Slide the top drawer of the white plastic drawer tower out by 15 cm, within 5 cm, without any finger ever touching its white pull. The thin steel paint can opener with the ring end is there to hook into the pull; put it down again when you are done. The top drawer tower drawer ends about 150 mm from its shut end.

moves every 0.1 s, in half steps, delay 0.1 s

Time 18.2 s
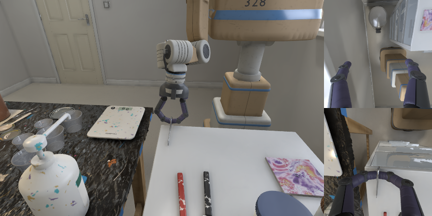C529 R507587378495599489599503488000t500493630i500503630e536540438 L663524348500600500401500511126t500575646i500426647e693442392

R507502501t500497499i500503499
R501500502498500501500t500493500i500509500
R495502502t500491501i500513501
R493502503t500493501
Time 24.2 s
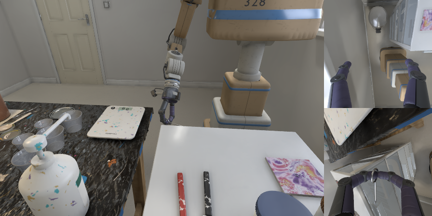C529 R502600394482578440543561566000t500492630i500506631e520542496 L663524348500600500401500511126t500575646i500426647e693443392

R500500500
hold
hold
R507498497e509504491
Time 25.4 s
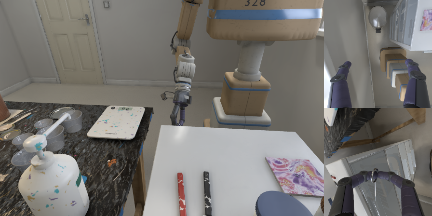C529 R514601389482578440541561568000t500492630i500506631e524544491 L663524348500600500401500511126t500575646i500426647e693442392

R505498502
R504498505
R504496509
R503496516
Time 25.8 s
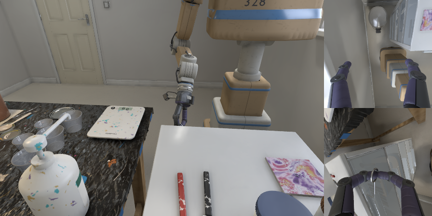C529 R515601389482578440541561568000t500492630i500506631e524544491 L663524348500600500401500511126t500575646i500426647e693442392

R503498523
R504498529
R505498540500500500500
R506498557t500516488
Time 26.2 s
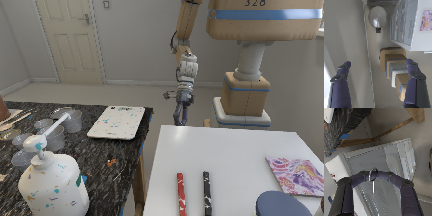C529 R516601391483578440541561567000t500490632i500504631e524543494 L663524347500600500401500511126t500575646i500426647e693442392

R514500570t500519486i500483486
R518498584t500517488i500486490e510470568
R512496586t500514490i500489493
R511498587t500513491i500490494
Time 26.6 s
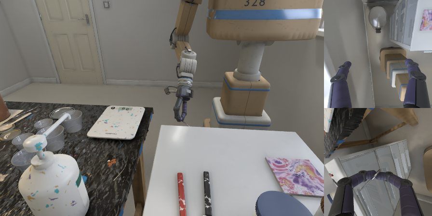C529 R517601405483578440542561567000t500489633i500501628e524538506 L663524348500600500401500511126t500575646i500426647e693442392

R508498582t500512492
R507498569t500513491i500487491
R507498554
R504498533i500486490
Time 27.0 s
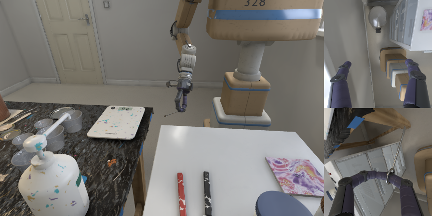C529 R519601422483578440541561568000t500491632i500502629e525529519 L663524348500600500401500511126t500575646i500426647e693443392

R502498519t500513490i500485490
Rt500514490i500485489
Rt500511492i500489493
Rt500506495i500495497
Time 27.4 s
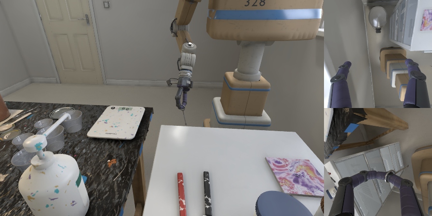C529 R520601427483578440541561567000t500492632i500502629e525526523 L663524348500600500401500511126t500575646i500426647e693443392

Rt500502498i500500499
Rt500502497
hold
Ri500499500
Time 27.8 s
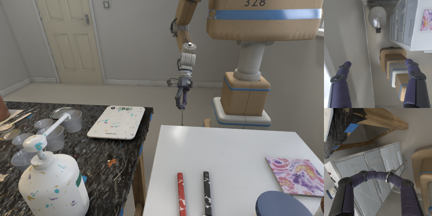C529 R520601427483578440541561567000t500491631i500504629e525526523 L663524348500600500401500511126t500575646i500426647e693443392

hold
Rt500502498
hold
Ri500499500
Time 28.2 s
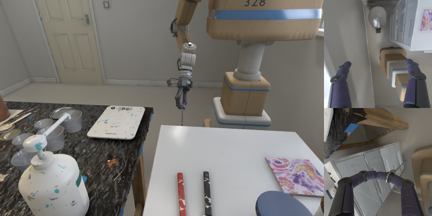C529 R520601427483578440541561567000t500491631i500504629e525526523 L663524348500600500401500511126t500575646i500426647e693443392

hold
Ri500499500
Ri500500501
Ri500500501
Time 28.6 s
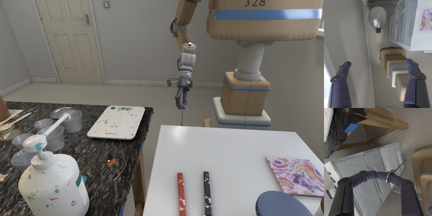C529 R520601427483578440541561567000t500491631i500504629e525526523 L663524348500600500401500511126t500575646i500426647e693443392

Ri500500501
Ri500499500
Ri500499500
Ri500499500
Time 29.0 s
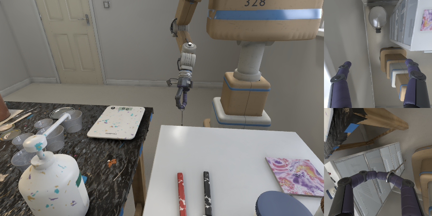C529 R520601427483578440541561567000t500491631i500504629e525526523 L663524348500600500401500511126t500575646i500426647e693443392

Rt500502498i500500501
Ri500500501
Ri500500501
Ri500499500
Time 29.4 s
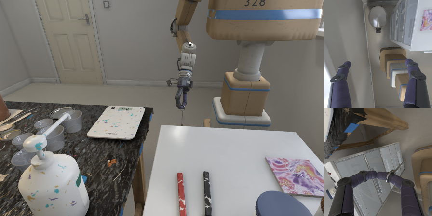C529 R520601427483578440541561567000t500491631i500504629e525526523 L663524348500600500401500511126t500575646i500426647e693443392

Ri500499500
Ri500499500
Ri500499500
Ri500499500
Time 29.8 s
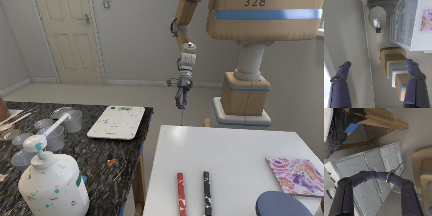C529 R520601427483578440541561567000t500491631i500504629e525526523 L663524348500600500401500511126t500575646i500426647e693443392

Ri500499500
Ri500500501
Ri500500501
Ri500501500
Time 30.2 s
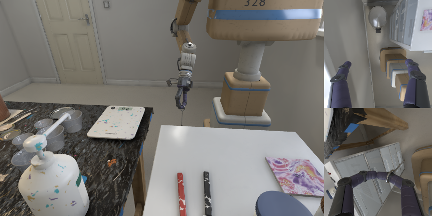C529 R520601427483578440541561567000t500491631i500504629e525526523 L663524348500600500401500511126t500575646i500426647e693443392

Ri500500499
Ri500499500
Ri500499500
hold
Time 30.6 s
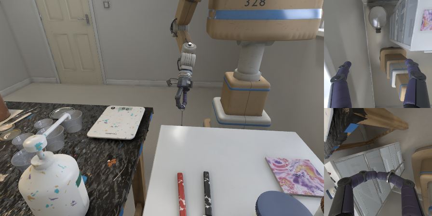C529 R520601427483578440541561567000t500491630i500505628e525526523 L663524348500600500401500511126t500575646i500426647e693443392

hold
hold
R499494498499502498500
R499490492500506496500
